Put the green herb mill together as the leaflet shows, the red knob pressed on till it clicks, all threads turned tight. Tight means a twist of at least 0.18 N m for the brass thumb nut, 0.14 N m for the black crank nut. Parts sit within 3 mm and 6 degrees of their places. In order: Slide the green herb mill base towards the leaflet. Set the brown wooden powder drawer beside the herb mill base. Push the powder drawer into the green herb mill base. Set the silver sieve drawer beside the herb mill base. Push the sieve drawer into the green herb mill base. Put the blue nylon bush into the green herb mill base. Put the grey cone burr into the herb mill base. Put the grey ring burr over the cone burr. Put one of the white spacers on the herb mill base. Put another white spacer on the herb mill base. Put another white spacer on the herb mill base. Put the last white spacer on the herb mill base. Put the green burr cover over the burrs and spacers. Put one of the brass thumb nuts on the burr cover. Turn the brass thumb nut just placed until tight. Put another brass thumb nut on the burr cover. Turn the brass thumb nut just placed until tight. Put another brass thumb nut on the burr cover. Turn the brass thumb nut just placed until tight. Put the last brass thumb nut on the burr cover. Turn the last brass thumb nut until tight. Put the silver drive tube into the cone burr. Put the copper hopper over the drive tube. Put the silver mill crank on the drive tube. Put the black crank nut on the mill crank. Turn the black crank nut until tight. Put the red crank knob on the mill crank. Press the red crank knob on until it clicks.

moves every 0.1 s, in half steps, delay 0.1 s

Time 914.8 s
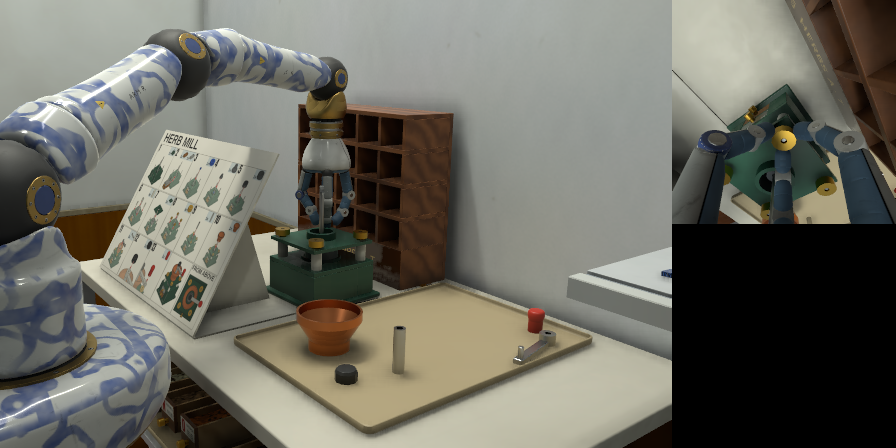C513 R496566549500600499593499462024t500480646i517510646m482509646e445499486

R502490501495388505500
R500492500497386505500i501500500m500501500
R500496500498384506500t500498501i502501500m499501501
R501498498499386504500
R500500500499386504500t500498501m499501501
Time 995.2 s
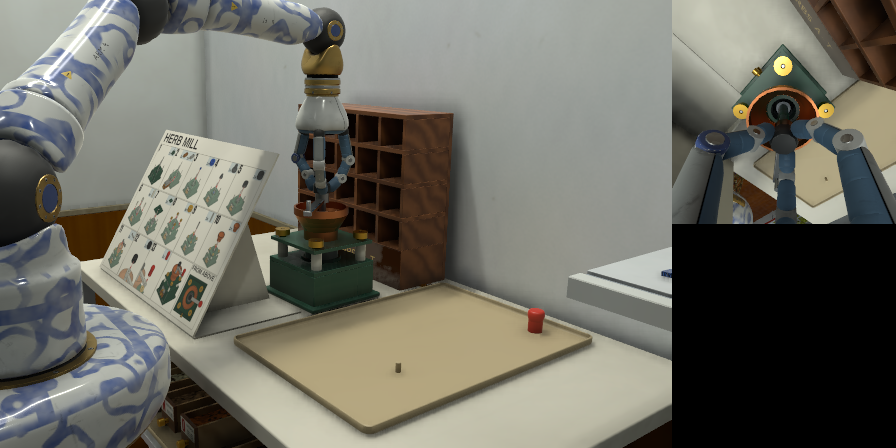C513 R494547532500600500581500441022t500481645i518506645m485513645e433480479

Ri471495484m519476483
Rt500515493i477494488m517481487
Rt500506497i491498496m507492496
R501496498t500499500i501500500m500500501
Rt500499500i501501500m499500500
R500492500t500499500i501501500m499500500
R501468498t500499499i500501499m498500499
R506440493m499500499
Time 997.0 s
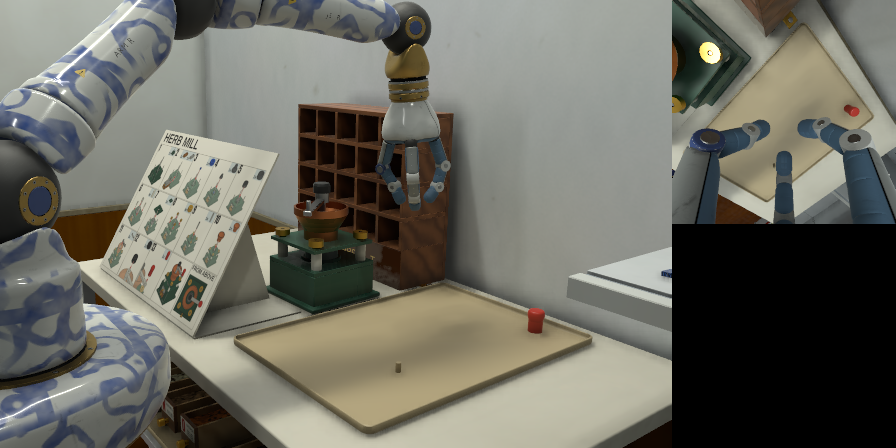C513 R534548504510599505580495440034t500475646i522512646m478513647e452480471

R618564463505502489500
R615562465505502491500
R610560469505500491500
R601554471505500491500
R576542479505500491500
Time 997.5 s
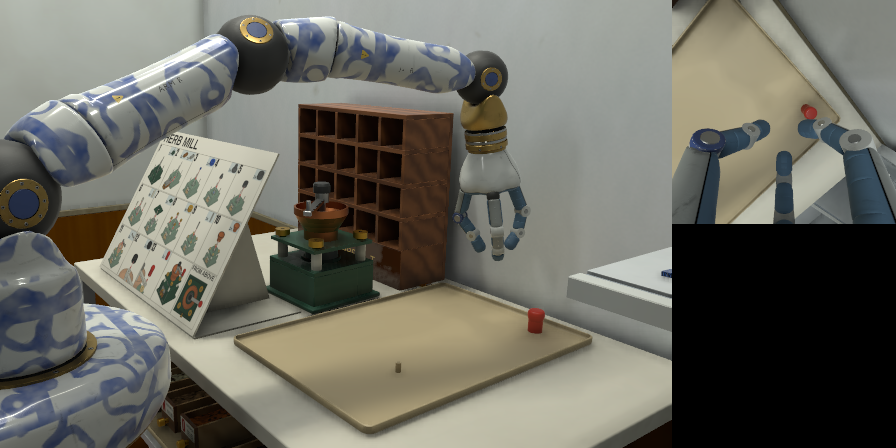C513 R564564495518598508579491439034t500475646i522513646m478513647e476497464

R554530485
R533516494503500497500
R519510497
hold
R502500501501500498500
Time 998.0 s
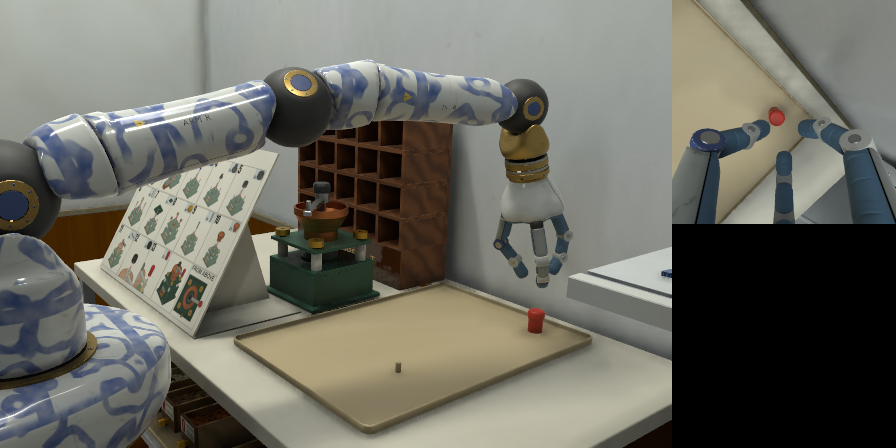C513 R577572491521597510578490439034t500475646i522513646m478513647e487511456

hold
hold
R499526502
R499554504
R499564504
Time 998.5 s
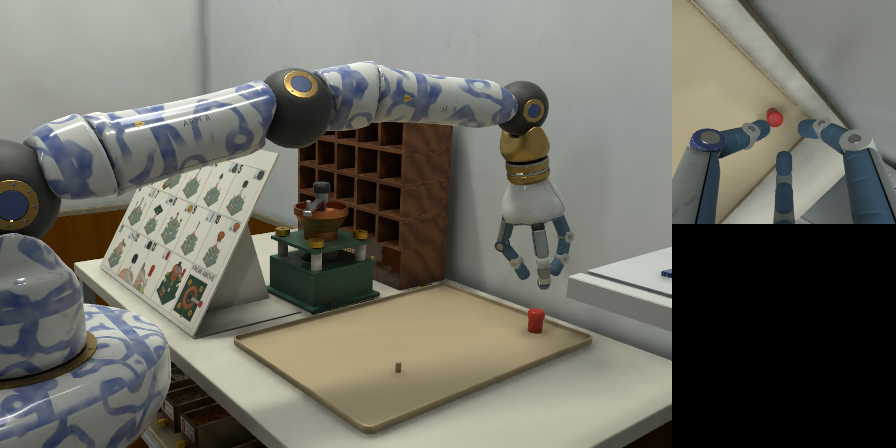C513 R577573491522597511578489439034t500475646i522513646m478513647e487511456

R499554504502500499500
R499544502
R500538500
R501524498
hold
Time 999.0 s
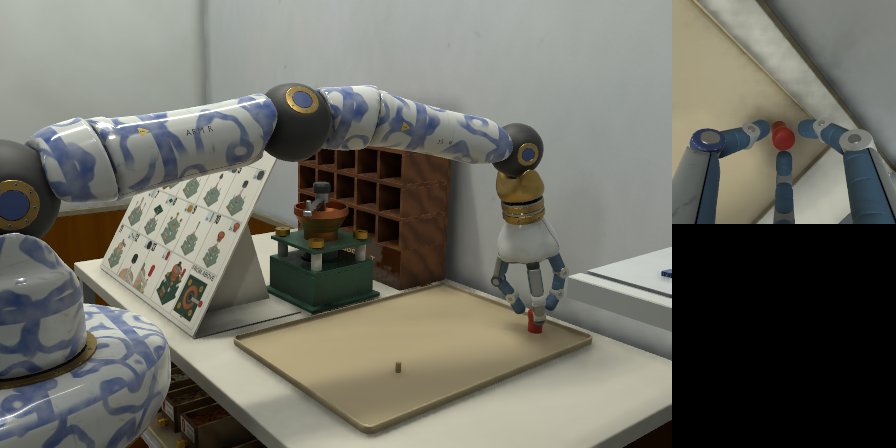C513 R577587492522597512578489439034t500475646i522513646m478513647e487515458

R498500499
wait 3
R500498500
hold
R500498500
R500498500
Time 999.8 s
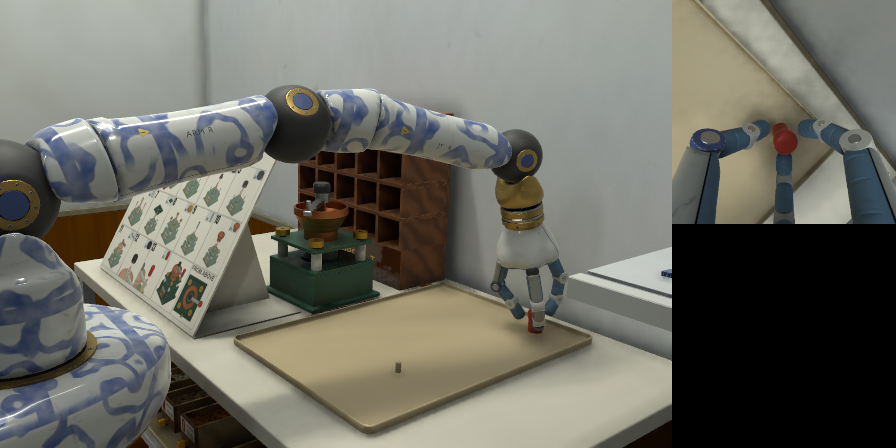C513 R577588492522597512578489439034t500475646i522513646m478513647e487516459

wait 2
Rt500504500i496498500m505497500
R500498500
R498484501t500504500i496498500e494496507
R494470500t500504500i496498500m504498499
R491466502t500504499i495497498m506496497
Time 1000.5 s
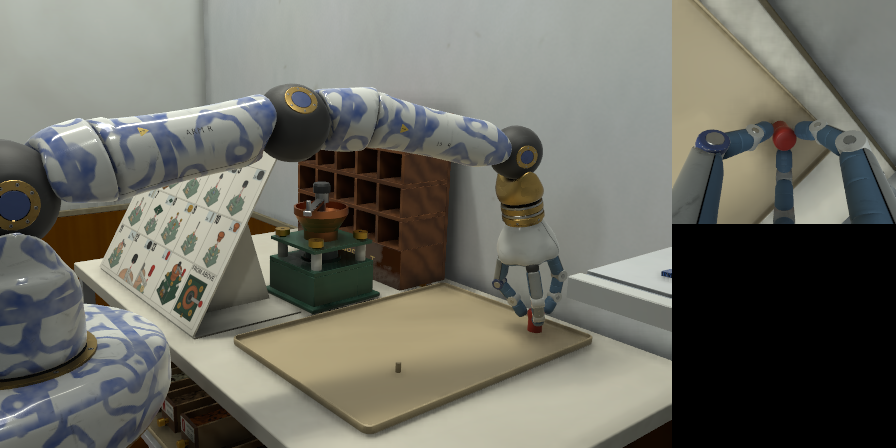C513 R577586492522597512578489439025t500479646i518510646m483510647e486515459

R487472503t500516492i480488488m521487487
R489480501t500501499i498498499m502499499
R494488500t500510495i488493493m511494493
Rt500493505i508505506m491506506
R500498500t500501501i497499500m502499500
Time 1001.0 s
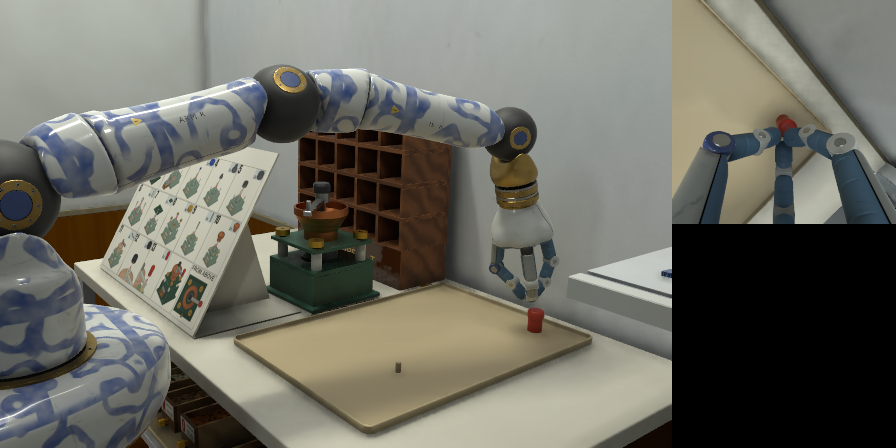C513 R575581492523597512578489439000t500490642i507503641m494503641e483510461

Rt500493504i508505505m492505505
hold
hold
hold
Ri501501500
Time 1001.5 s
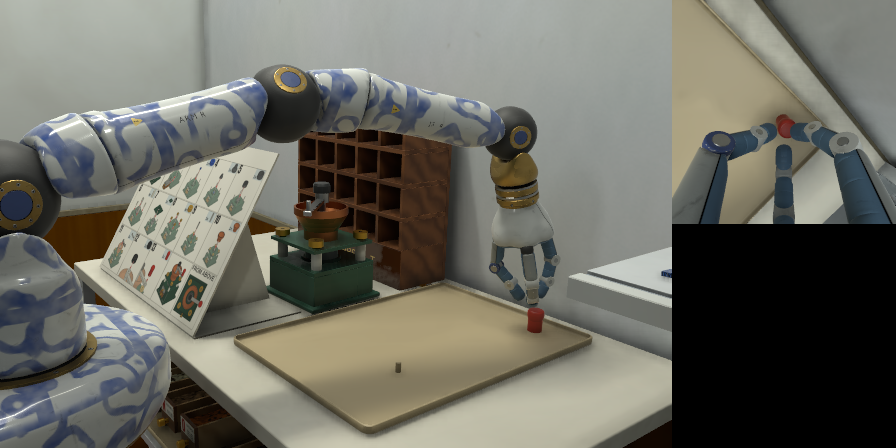C513 R575581492522597512578489439018t500483647i515508647m486508646e483510461

R500502500
hold
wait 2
Rt500495500i504503500m495503500
Rt500493500i506504500m493504500
Rt500494500i506503500
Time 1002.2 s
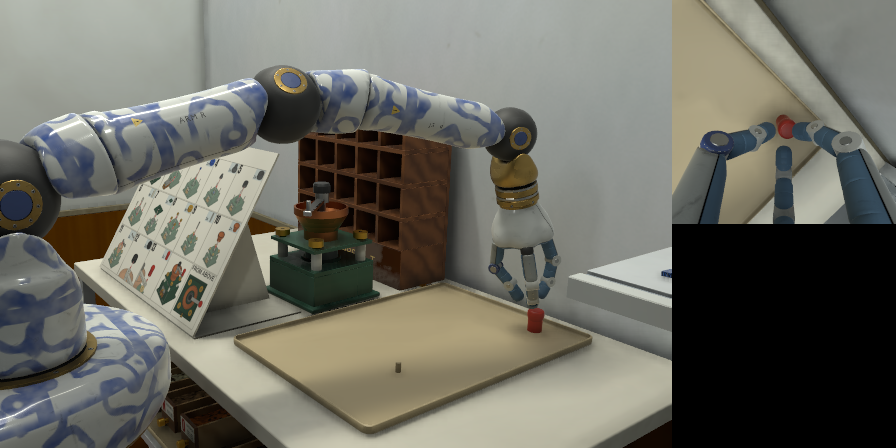C513 R575581492522597512578489439023t500480647i517510647m483510646e484510461

hold
hold
hold
R502502499
R511506499
R513516499
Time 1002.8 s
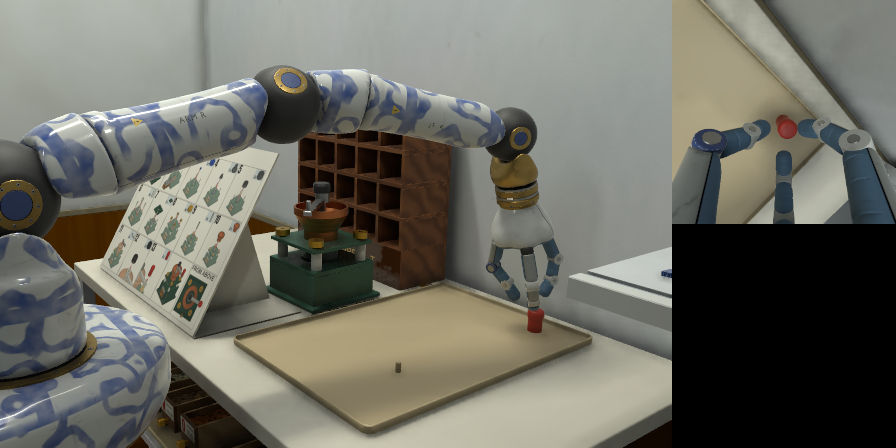C513 R575581492522597512578489439033t500475647i522512647m479512647e484510461

R511524499
R506528500
R502530501
R500524500
hold
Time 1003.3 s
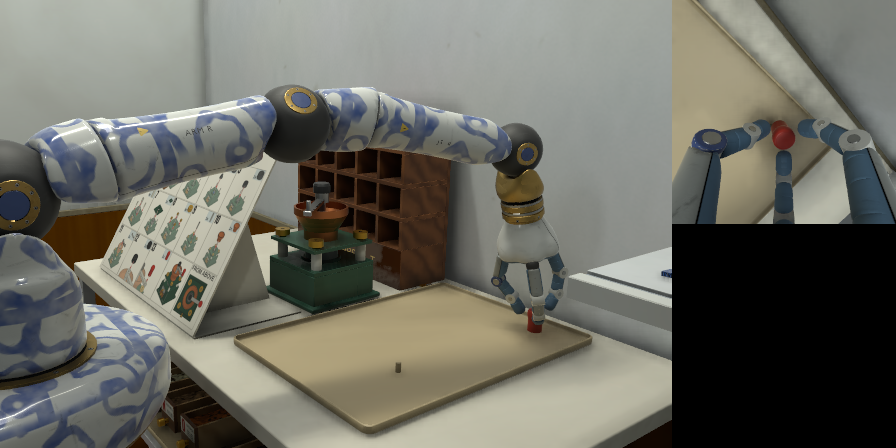C513 R577587492522597512578489439033t500475647i522512647m478512647e487516459

hold
R500500500
hold
Rt500506500i495497500m504498500
hold
Rt500506500i495497500m504498500
Rt500502499i498499499m501499499
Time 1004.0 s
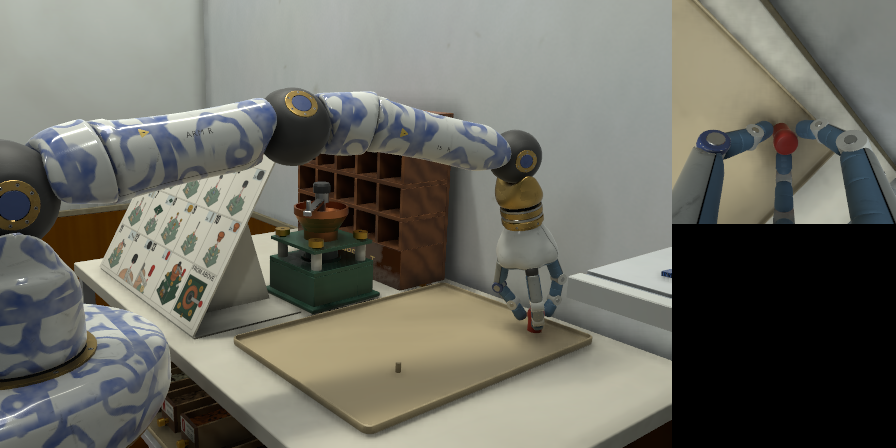C513 R577589492522597512578489439026t500480647i519511647m481511647e487516459

Rt500508496i490494495m510494495
Rt500514493i482490490m518490490
Rt500520489i475486483m525486484
Rt500524486i470483478m530483479
R500492500
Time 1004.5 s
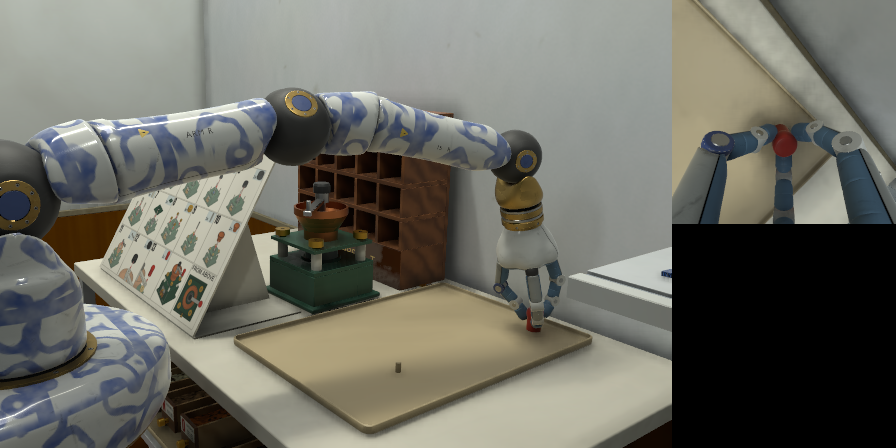C513 R577589492522597512578489439018t500484645i515508645m484509645e487516459

R500478500i472484479
R501472498t500522487i473484480m529484480
R501474498i473485481m528484480
R500482500
R500488500
